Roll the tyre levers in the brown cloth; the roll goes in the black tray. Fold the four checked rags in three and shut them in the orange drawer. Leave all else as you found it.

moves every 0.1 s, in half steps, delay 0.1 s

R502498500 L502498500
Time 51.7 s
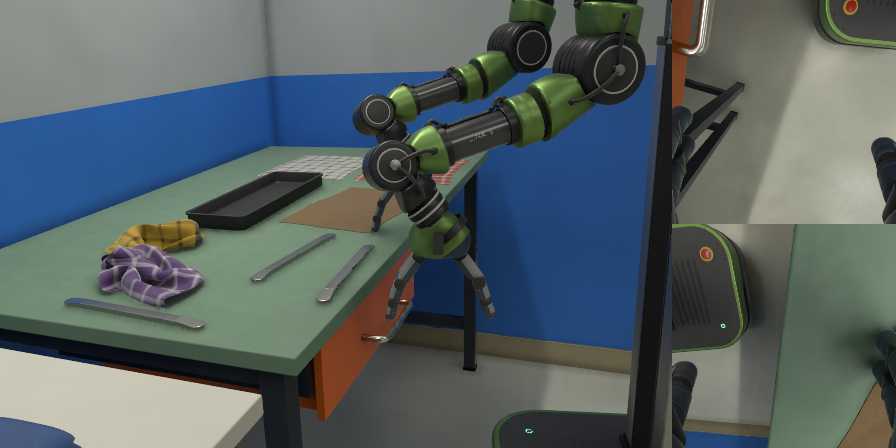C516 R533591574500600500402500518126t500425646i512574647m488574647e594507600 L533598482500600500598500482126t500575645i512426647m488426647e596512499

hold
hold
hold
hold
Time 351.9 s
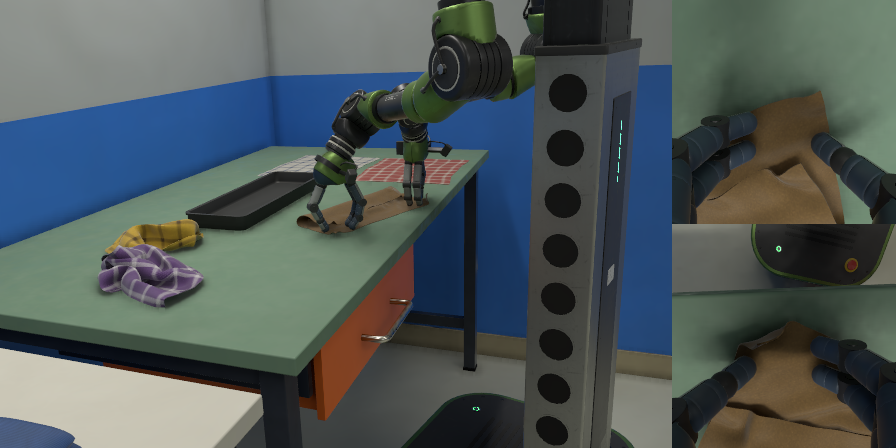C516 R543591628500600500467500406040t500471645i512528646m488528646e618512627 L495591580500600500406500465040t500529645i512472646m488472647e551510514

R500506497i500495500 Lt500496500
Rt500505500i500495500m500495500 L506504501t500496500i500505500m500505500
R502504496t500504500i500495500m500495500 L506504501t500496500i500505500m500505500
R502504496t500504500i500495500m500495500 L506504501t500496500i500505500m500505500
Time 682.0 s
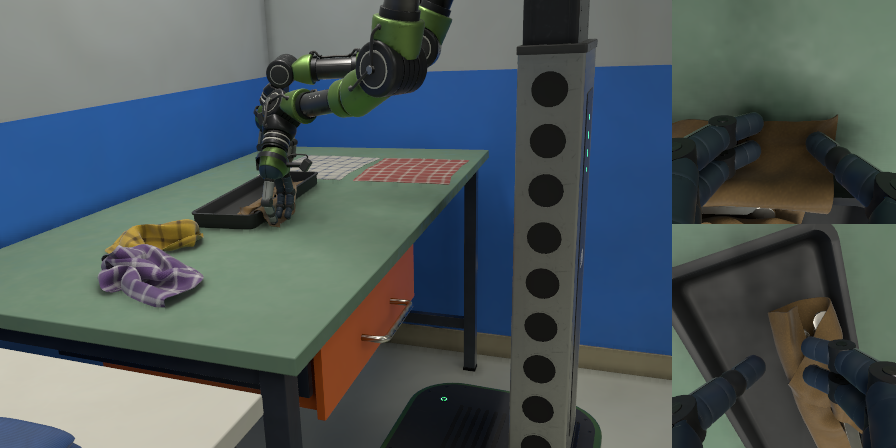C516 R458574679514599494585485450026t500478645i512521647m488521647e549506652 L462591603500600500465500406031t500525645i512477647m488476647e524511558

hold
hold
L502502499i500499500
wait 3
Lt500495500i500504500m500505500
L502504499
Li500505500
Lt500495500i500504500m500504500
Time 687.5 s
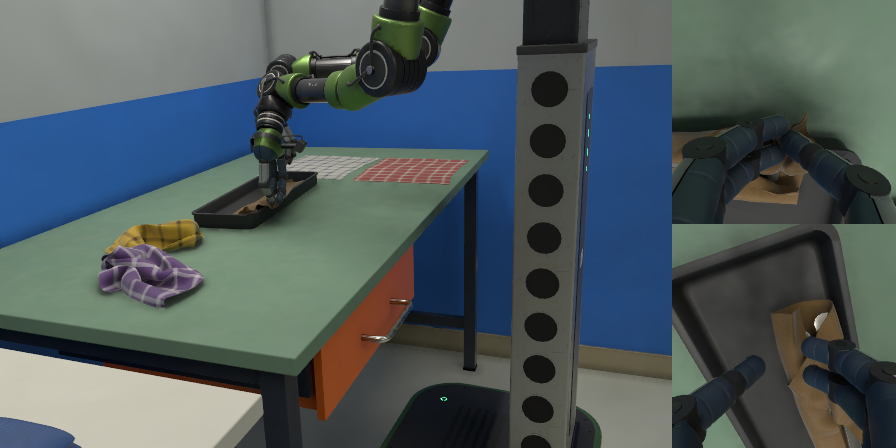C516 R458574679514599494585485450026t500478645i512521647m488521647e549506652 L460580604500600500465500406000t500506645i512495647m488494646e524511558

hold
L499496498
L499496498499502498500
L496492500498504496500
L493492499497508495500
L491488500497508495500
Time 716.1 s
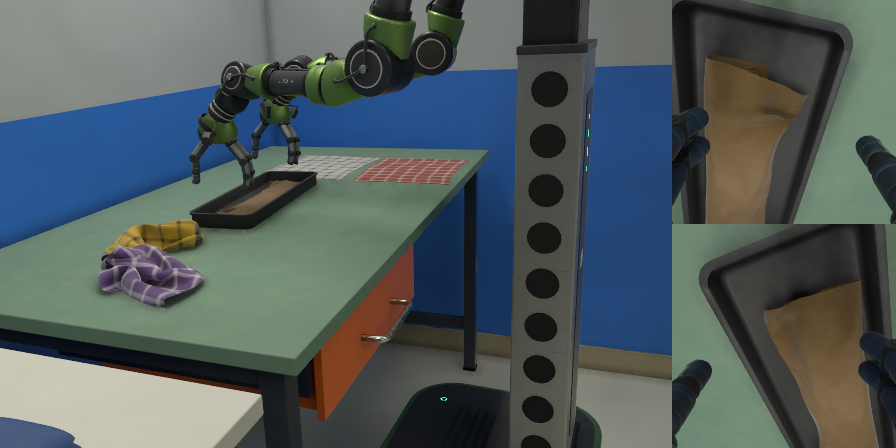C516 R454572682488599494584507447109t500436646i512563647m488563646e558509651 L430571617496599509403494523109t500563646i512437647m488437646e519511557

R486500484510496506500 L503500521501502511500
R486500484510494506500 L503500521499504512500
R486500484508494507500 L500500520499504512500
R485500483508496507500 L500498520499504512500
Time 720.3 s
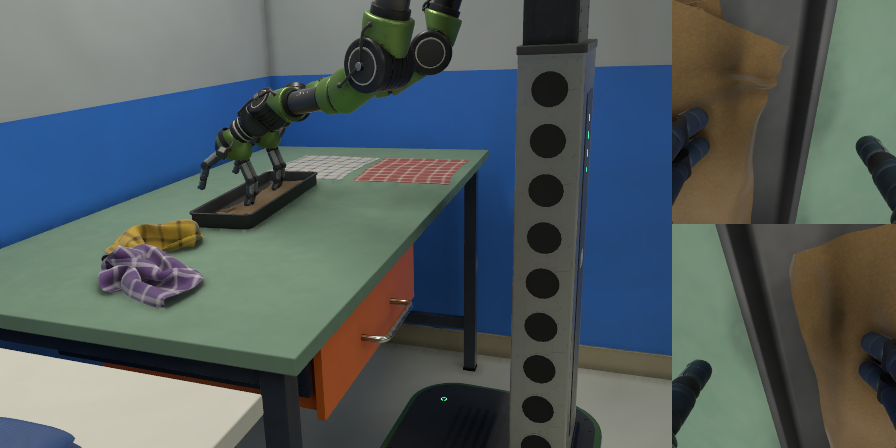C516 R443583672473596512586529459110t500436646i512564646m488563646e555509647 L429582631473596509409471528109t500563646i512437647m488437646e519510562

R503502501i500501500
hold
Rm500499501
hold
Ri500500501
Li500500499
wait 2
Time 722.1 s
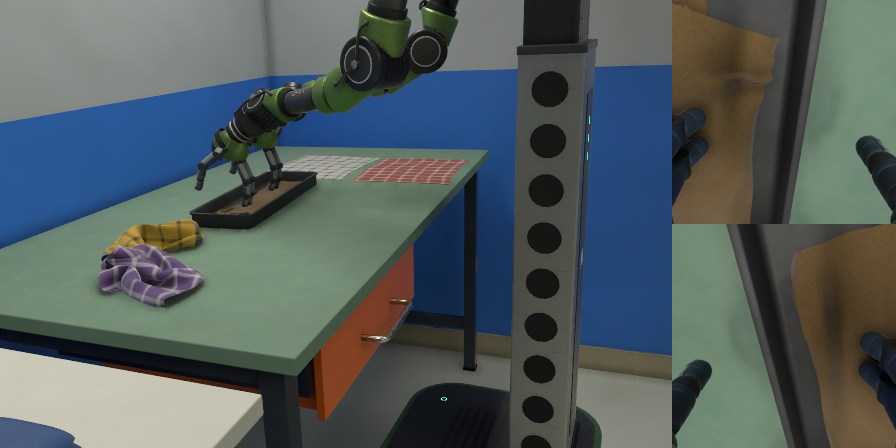C516 R441583673474596512587529459110t500436646i512563647m488563646e552508648 L427583631473596509408472529110t500563646i512436647m488436647e517509563

R493500503 L493498503
R491500504 L491500504m500503500
R491498504 L493500503m500501500
R492498506 L492498502i500499500
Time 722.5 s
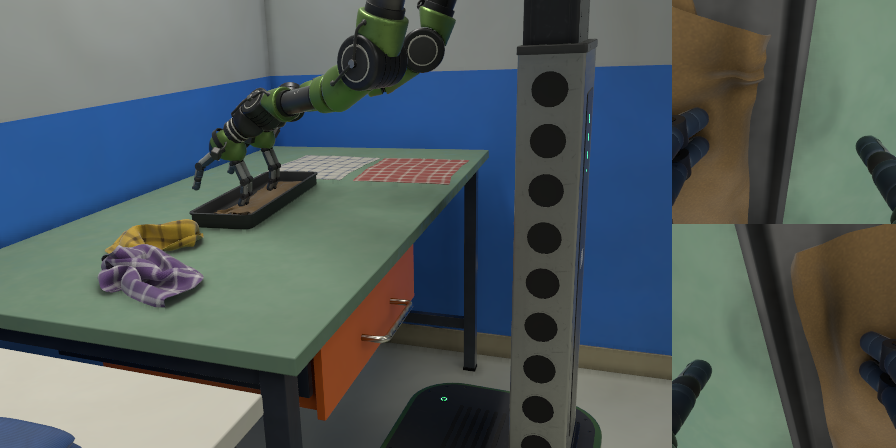C516 R439583673474596512587529459110t500436646i512563647m488564646e551507648 L425583632473596509408472528109t500563646i512438647m488436646e516508564

R492498506 L492498502
R493500503i500499500m500501500 L490498502m500503501
R493500503m500501500 L491498504
hold
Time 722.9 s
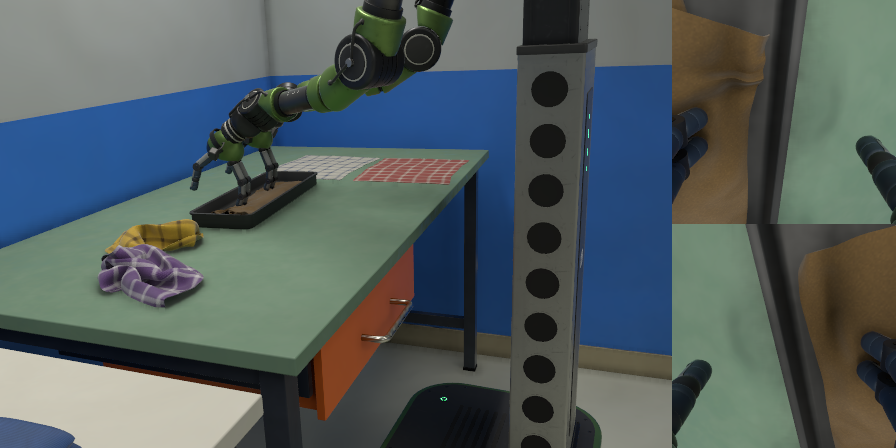C516 R438583674474596512586529459109t500436646i512563647m488562647e548506648 L423583632473596509408471528110t500563646i512437647m488435646e514508566

Lm500504501
hold
Lm500502500
Lm500499500
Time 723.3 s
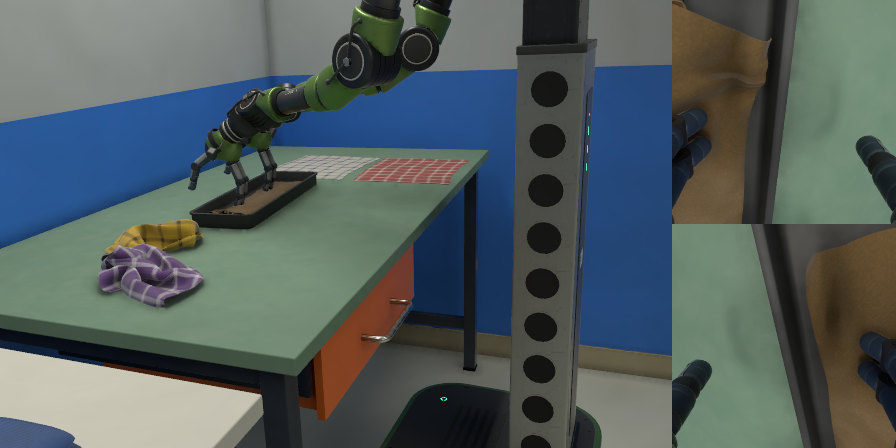C516 R437583674473596512586529459109t500436646i512563647m488563647e548506648 L423583633473596509409471528108t500563646i512437647m488439647e514507566

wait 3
R502494499t500496500i500504500m500504500 L502496499t500505500i500497500m500495500
R502488499t500490500i500511500m500510500 L502490499t500512500i500491501m500489500
R502480499t500490500i500509500m500510500 L502482499i500491500m500490499
R504474498i500506500 L505476497i500494500
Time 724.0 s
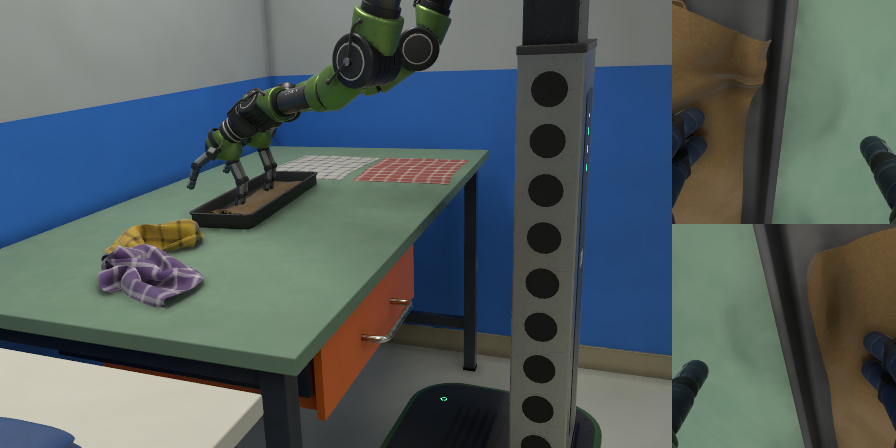C516 R437583674473596512586529459119t500432646i512568647m488568647e548506648 L423582633473596509409471528120t500569646i512432647m488432647e514508566

R511468495499500498500 L511470495499500498500m500498500
R522468490498498496500 L520468491i500499500
R534474484497498495500 L532474487497502495500
R543482480497496495500 L543484484497502493500
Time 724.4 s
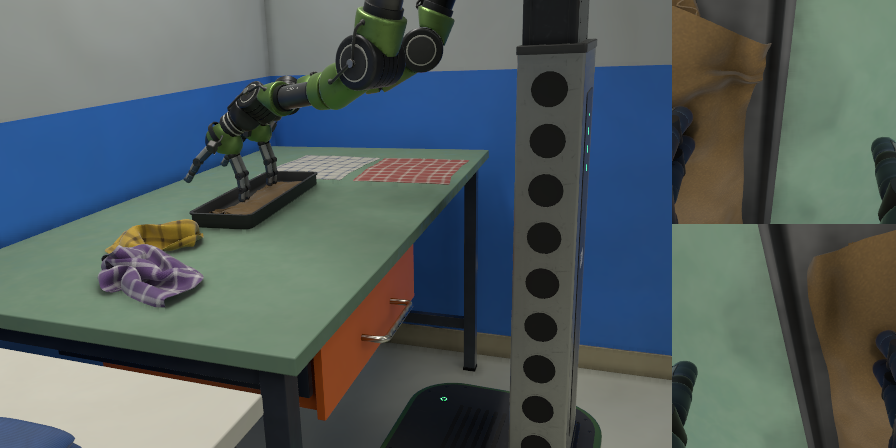C516 R439578673474596512587528459126t500425646i512574646m488574647e553508648 L424577632473596508408472529126t500575646i512426647m488426647e517509563

R550492479497496493500 L549490481498502492500
R548494480497496493500 L549494481498502492500
R542498482497498493500 L544498481
R537500485497498493500 L537500485497500495500
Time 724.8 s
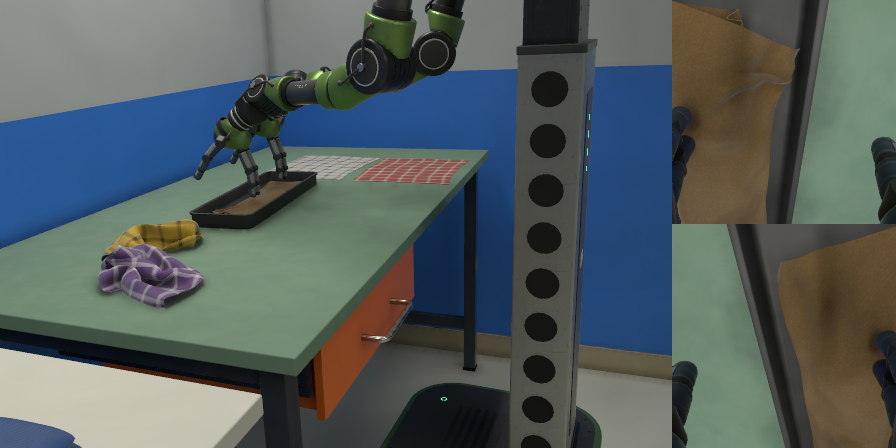C516 R446576670478597510589524461126t500425646i512574647m488574647e559510647 L432576629477597508408476530126t500575646i512426647m488426647e522511559

R527502487 L526502490
R518504491 L519504493498500496500
R511504495
R505502497
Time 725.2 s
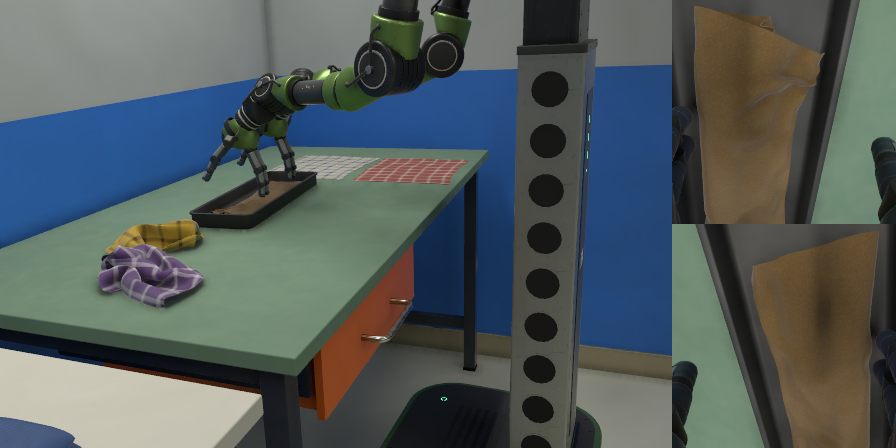C516 R450577668480598508590522461126t500425646i512574647m488574647e562511646 L436577628480598507407479530126t500575646i512426647m488426647e524511557

hold
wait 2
L502500499
R502500499 L502502499
R502504499 L502504499
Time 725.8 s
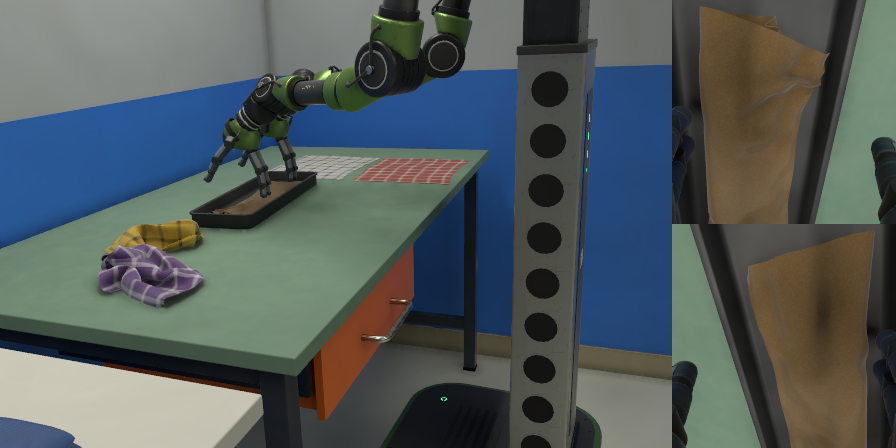C516 R451577668480598508590521461126t500425646i512574647m488574647e562511646 L437577628480598506407479530126t500575646i512426647m488426647e524511557

R502506499 L502506499
R502510499 L502508499
R500510500 L502510499
R500512500 L502512499
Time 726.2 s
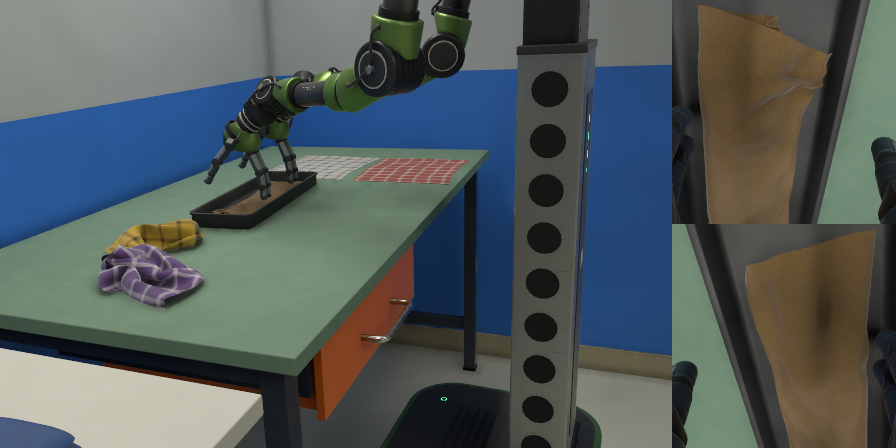C516 R451578668480598508590521461126t500425646i512574647m488574647e562511646 L437578628480598506407479530126t500575646i512426647m488426647e524511558

R500514500 L502514499
R502514499 L502514499
R502514499 L500514500
R502514499 L500514500
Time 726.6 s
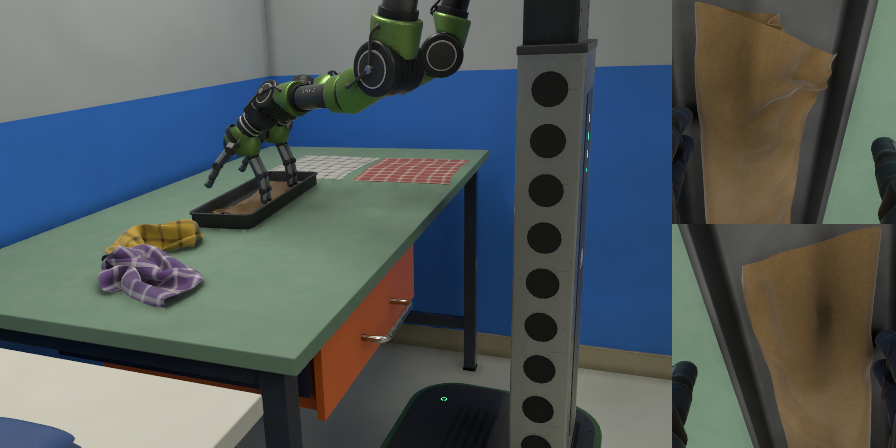C516 R451581668480598508590521461126t500425646i512574647m488574647e561510646 L437581628480598507407479530126t500575646i512426647m488426647e523511558

R502514499 L501514497
R502514499 L502514499
R502514499 L502514499
R502512499 L502514499
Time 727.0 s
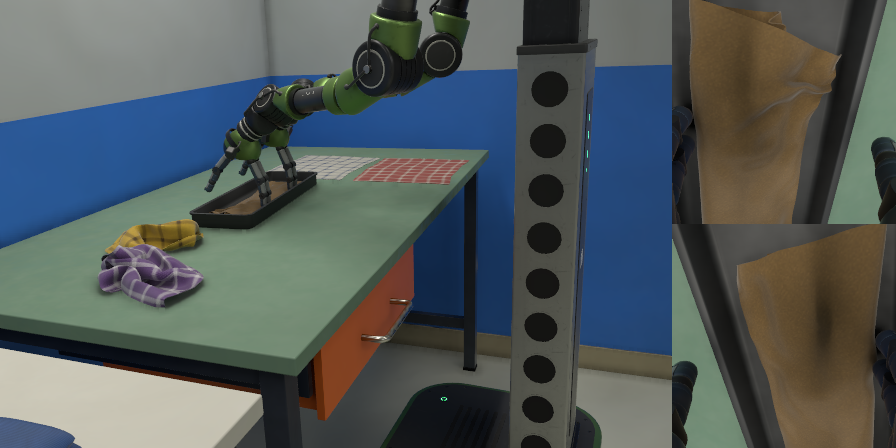C516 R451583668480598508590521461126t500425646i512574647m488574647e561510646 L436583628480598506407479530126t500575646i512426647m488426647e523511558

R502510499 L502512499
R502508499 L502508499
hold
L502502499
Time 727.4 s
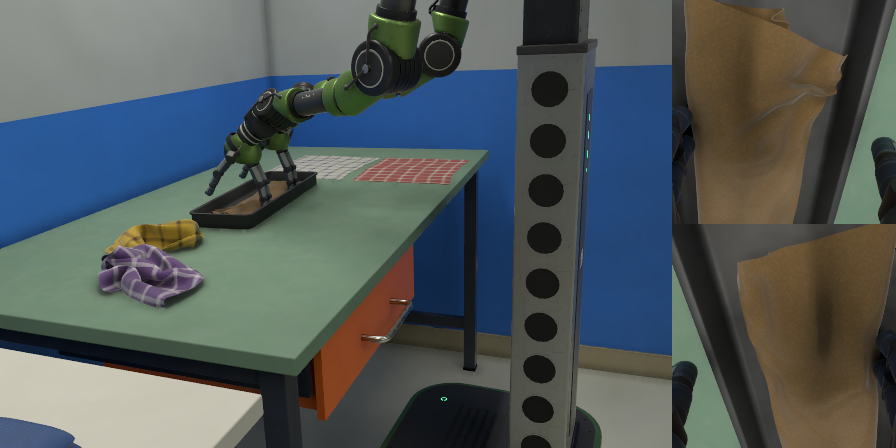C516 R451585668480598508590521461126t500425646i512574646m488574647e560510646 L436585628480598506407479530126t500575646i512426647m488426647e522511559

hold
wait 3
R498500501 L500498500
R496500502 L496498500
R492500502 L492498502
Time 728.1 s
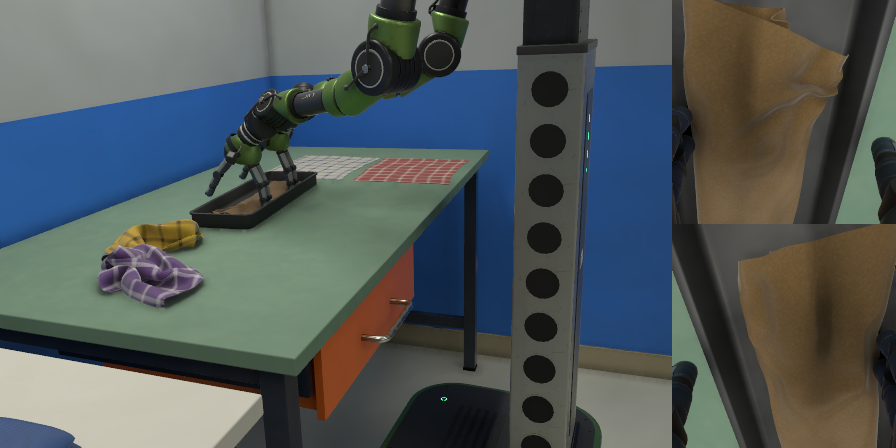C516 R451586668480598508590521461126t500425646i512574646m488574647e559510646 L436585628480598506407479530126t500575646i512426647m488426647e522511559

R488498503 L488498503
R485498505 L486498504
R485498505 L485498505
R485498505i500499501 L485500505
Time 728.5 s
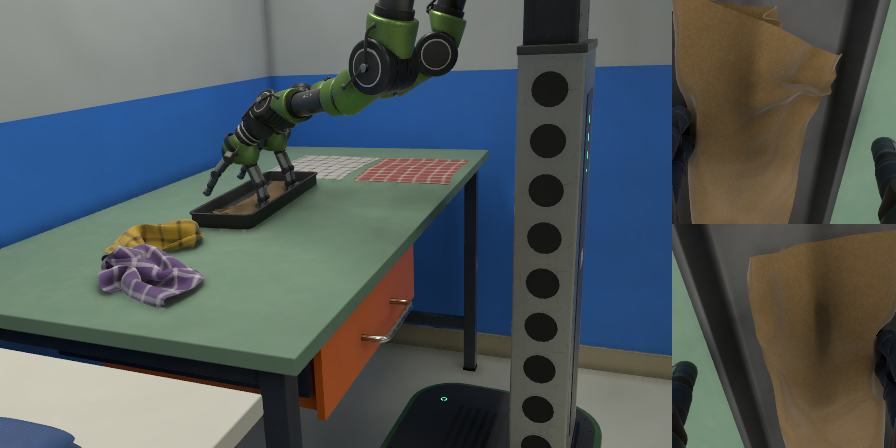C516 R449586669480598508590521461126t500425646i512575646m488576646e558509647 L435585628480598506407479530126t500575646i512425646m488425647e521510560

R485500505m500497501 L485500505
R483498506i500498501 L485500505
R483498506 L483498506i500502501
R485500505m500496501 L483498506m500502501
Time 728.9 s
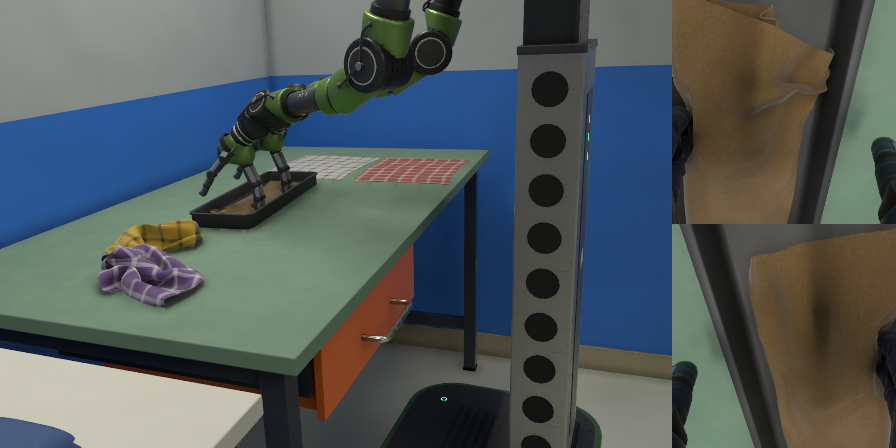C516 R446585670480598508590521461126t500425646i512575647m488576646e555508647 L432585629480598506407479530126t500575646i512425646m488425646e519510562

R485500505i500498500 L485498505
R485498505 L485500505i500503501
R486500507 L485498505m500503501
R487500506m500497502 L486500504
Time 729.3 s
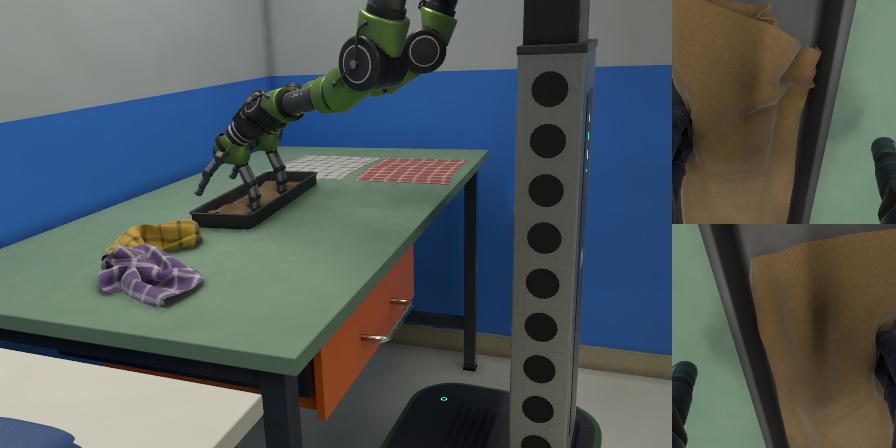C516 R443585671481598508590521461126t500425646i512573647m488574646e551507648 L429585630480598506407479530126t500575646i512425646m488425646e516509564

R489498505 L490500502
Lm500503500
hold
hold
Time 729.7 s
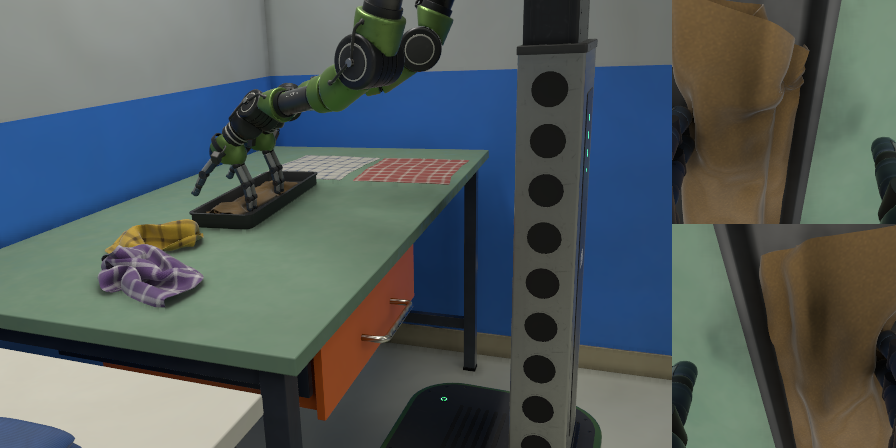C516 R441585671481598508590521461126t500425646i512573646m488575647e549506648 L427585631480598506407479530126t500575646i512426647m488426646e515508565

R502500499m500496501
Ri500501500
Lm500501501
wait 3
L500500500
R500502500 Lm500501501
R500504500 L500502500
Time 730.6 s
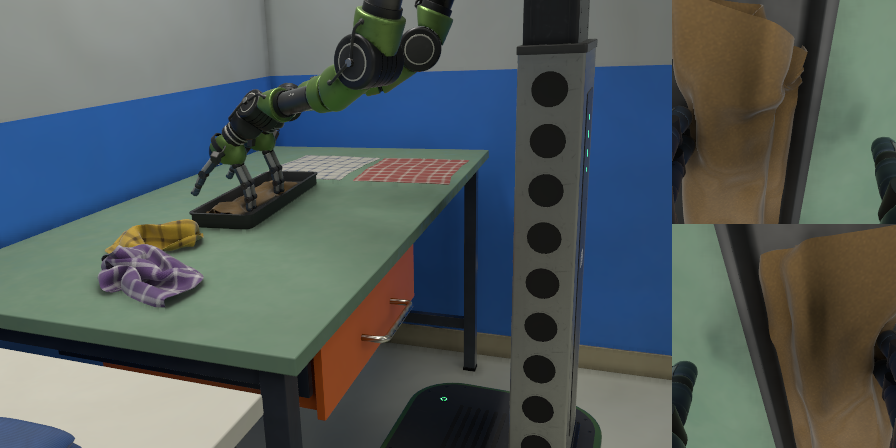C516 R441586671480598508590521461126t500425646i512574646m488574647e549506648 L427586631480598506407479530126t500575646i512426647m488426646e515508565

hold
Rm500497501 L500502500
L500502500
Lm500502501
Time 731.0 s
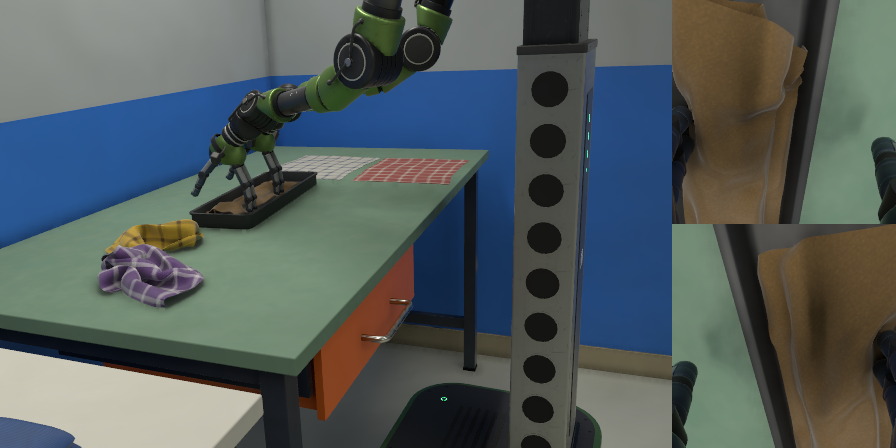C516 R441586671481598508590521461126t500425646i512574646m488574646e549506648 L427586631480598506407479530126t500575646i512426647m488425647e514508565

hold
hold
Rm500498502
Lm500503501
R503502501 L504500498
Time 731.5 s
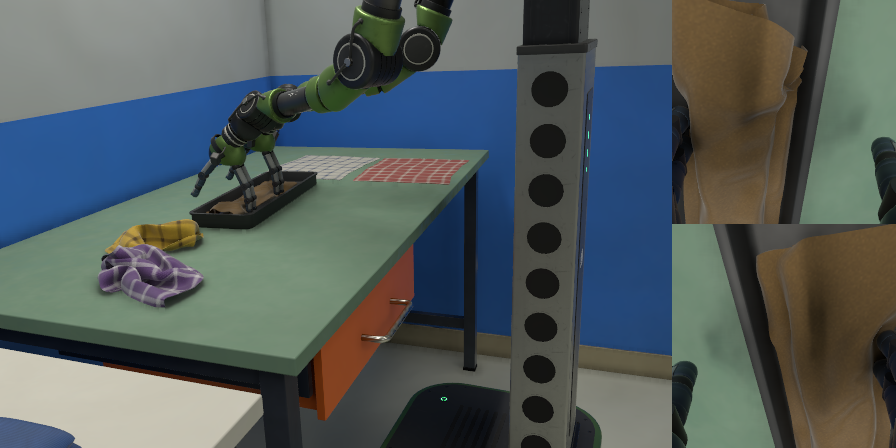C516 R441586671481598508590521461126t500425646i512574646m488574647e549506648 L427586631480598506407479530126t500575646i512426647m488426647e514508565

R506502499m500497501 L505500497
R508504498 L507502497m500502500
R510504498 L507502497i500501500
R510504498 L509504496i500499500
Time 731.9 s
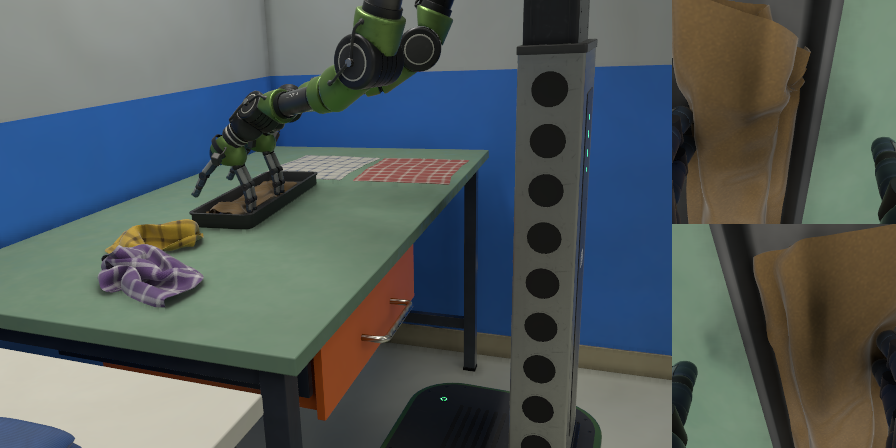C516 R442586671480598508590521461126t500425646i512574646m488573647e549506648 L428586631480598506407479530126t500575646i512427647m488428647e515508565

R512504497 L509504496
R512504497m500499500 L511504495m500499500
R512506497 L511504495
R512506497m500502499 L513506494m500497499
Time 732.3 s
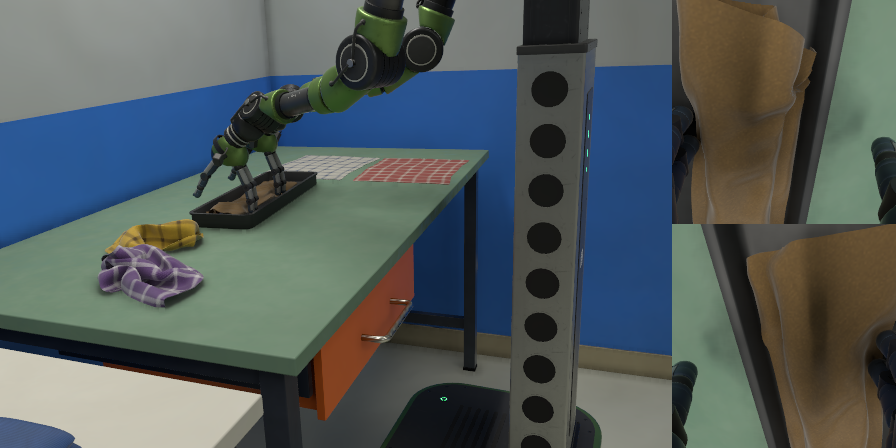C516 R443586671481598508590521461126t500425646i512574647m488570648e550507648 L429586630480598507407479530126t500575646i512426647m488429647e515508564

R514506496 L513506494i500500499
R514506496m500504498 L513506494m500496499
R514506496m500504498 L513506494i500499499
R514508496m500505498 L513506494
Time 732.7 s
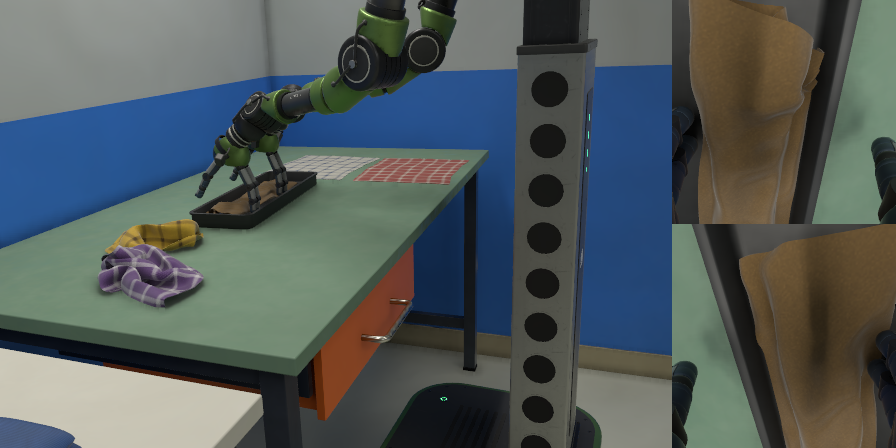C516 R444587670481598508590521461126t500425646i512574647m488571647e551507648 L430587630481598507407480530126t500575646i512427646m488427647e516509564

R514508496m500505499 L513506494i500499500m500497499
R514506496m500506499 L513506494
R515508495 L513508494
R515508495m500505498 L513506494
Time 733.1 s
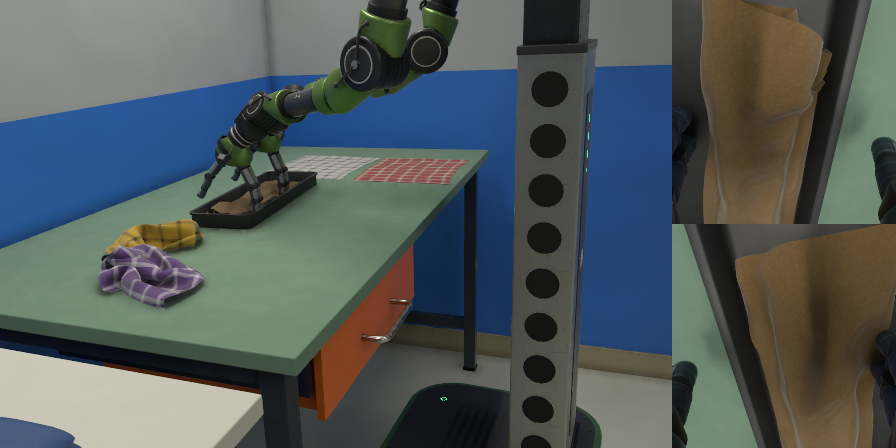C516 R445587670481598508590521461126t500425646i512574647m488573647e553508648 L431587629481598507407480530126t500575646i512426646m488426647e517509563

R515508495 L514506493
R516508497m500505497 L514508493
R516508497m500506497 L514508493
Lm500497498
